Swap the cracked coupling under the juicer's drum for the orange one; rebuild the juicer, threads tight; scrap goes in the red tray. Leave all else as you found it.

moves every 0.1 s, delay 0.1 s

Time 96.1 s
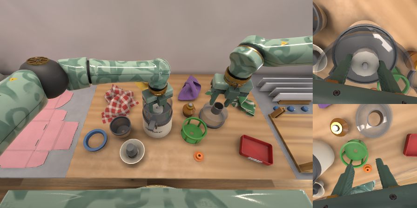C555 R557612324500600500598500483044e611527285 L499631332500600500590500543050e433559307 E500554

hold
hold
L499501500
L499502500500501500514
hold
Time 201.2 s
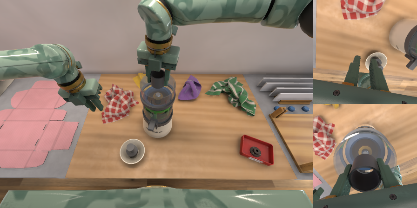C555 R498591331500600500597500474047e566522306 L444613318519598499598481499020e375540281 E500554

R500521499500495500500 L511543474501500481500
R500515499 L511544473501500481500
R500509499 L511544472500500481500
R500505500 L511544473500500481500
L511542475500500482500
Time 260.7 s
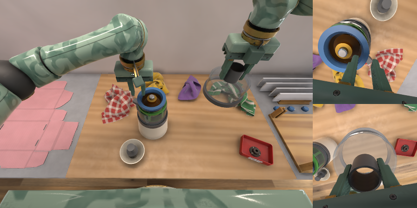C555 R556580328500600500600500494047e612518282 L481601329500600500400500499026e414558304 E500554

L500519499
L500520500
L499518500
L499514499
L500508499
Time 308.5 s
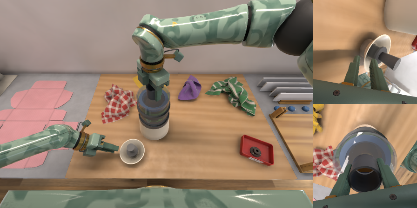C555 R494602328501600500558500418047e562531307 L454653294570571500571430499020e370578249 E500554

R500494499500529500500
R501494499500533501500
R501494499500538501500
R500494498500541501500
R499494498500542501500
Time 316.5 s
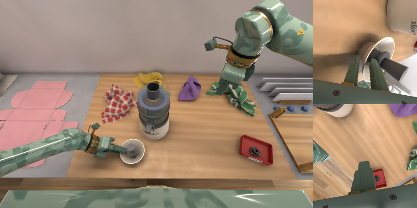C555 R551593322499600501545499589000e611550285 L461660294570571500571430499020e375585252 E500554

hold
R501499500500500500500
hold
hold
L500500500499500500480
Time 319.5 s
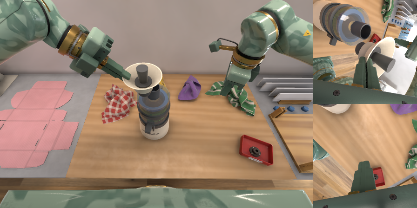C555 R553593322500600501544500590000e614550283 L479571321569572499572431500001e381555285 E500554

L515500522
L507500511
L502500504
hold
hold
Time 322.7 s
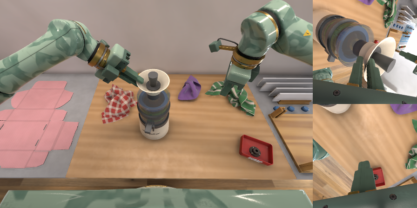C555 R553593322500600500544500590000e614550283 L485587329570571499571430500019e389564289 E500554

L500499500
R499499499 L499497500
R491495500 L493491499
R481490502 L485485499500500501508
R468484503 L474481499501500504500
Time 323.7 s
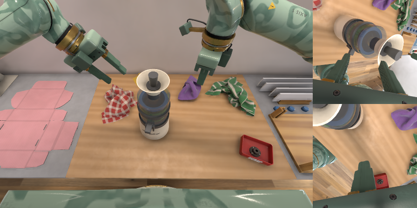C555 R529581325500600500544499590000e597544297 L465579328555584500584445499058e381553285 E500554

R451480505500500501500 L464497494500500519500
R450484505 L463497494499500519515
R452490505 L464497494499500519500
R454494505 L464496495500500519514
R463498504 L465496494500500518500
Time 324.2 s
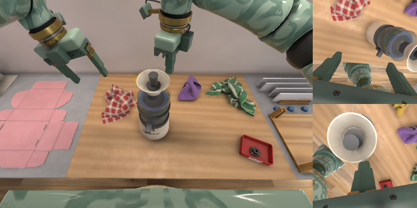C555 R504573328500600500545500590000e574539307 L447577326524597500597476500102e377542283 E500554

R474499502 L467496495500500517507
R487500501 L474496496500500514500
L483497497500500510500
L492498498
hold
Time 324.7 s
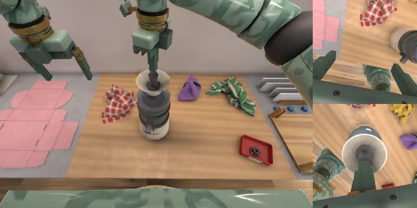C555 R494573329500600500545500590000e562537308 L433576324501600501600499499110e376535281 E500554

hold
hold
R500506499
R500513498
R500513499
R500509499
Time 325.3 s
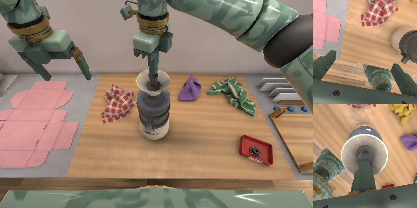C555 R494576329500600501544500590000e562539308 L433576324500600501600500499110e375535281 E500554

R500507499
R500507499
R500510500
R500512500
hold
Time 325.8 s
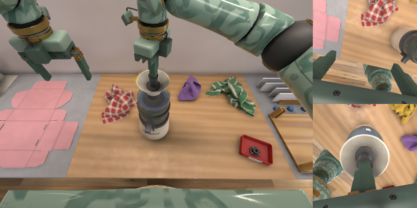C555 R494578329499600501545499590000e562541309 L433576324500600501600500499110e375535281 E500554

hold
R500504500
R500497500
R500489501
R500482500
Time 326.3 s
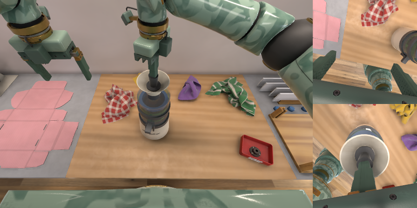C555 R495578329500600500545500590000e562540308 L433576324500600501600500499110e375535281 E500554

R501486499
hold
hold
L500500500
hold
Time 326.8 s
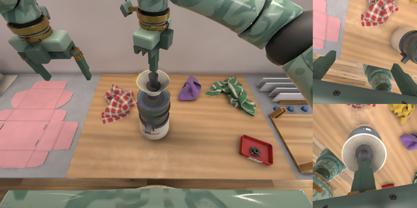C555 R495573329500600501545500590000e562537308 L433576324500600501600500499110e375535281 E500554

hold
R510500498500500500510
R521501497500500500527
R535501496
R545501495500500500519
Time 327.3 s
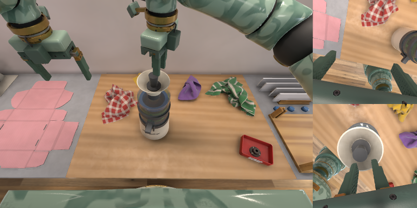C555 R500573328500600501544500590027e567538308 L433576324500600501600500499110e375535281 E500554

R551502494
R551502493500500500519
R551501493
R552501494499500499520e543504480
R552502494499500499500
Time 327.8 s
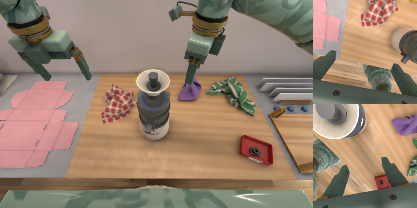C555 R524574326499600501545499590065e590540301 L433576324500600501600500499110e375535281 E500554

R553502494500500499517
R551501494
R547501493500500500508
R537501495
R526501497499500499500
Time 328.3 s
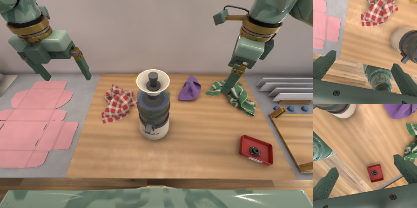C555 R550575323499600501545499590110e611541287 L432575324500600501600500499110e375535281 E500554

R513501498
R504500499
hold
hold
hold
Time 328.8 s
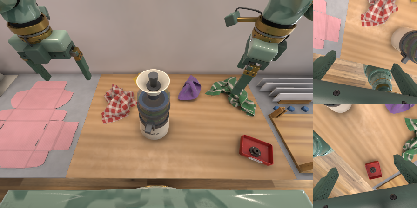C555 R557575322500600500544500590110e615540282 L433575324500600501600500499110e375534281 E500554

hold
hold
hold
hold
hold
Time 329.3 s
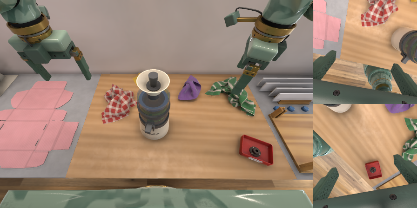C555 R557575322500600500545500590110e615540282 L433575324500600501600500499110e375534281 E500554

done
